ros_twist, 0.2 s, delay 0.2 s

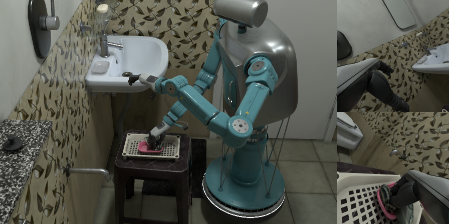R 514 17 576, 20 7 -98, 92 34 22, 0, tips 13 36 125, 22 48 125, 5 49 126. L 575 126 988, 25 -51 -82, -70 49 -52, 91, tips 15 6 124, 21 -100 126, 4 -100 126. Base. Camera 706 1509 1849, -14 -81 -58, -99 17 1

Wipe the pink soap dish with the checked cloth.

right_twist: {linear: {x: 0.052, y: -0.057, z: -0.003}, angular: {x: 0.00, y: 0.00, z: 0.00}}
right_gripper: {position: 0.000}
right_thumb: {thumb_x: 0.000, thumb_y: 0.000, thumb_z: 0.000}
right_index: {index_x: 0.000, index_y: 0.000, index_z: 0.000}
right_middle: {middle_x: 0.000, middle_y: 0.000, middle_z: 0.000}
left_twist: {linear: {x: 0.000, y: 0.000, z: 0.000}, angular: {x: 0.00, y: 0.00, z: 0.00}}
left_gripper: {position: 0.090}
left_thumb: {thumb_x: 0.000, thumb_y: 0.000, thumb_z: 0.000}
left_index: {index_x: 0.000, index_y: 0.000, index_z: 0.000}
left_middle: {middle_x: 0.000, middle_y: 0.000, middle_z: 0.000}
cmd_vel: {linear: {x: 0.000, y: 0.000}, angular: {z: 0.00}}
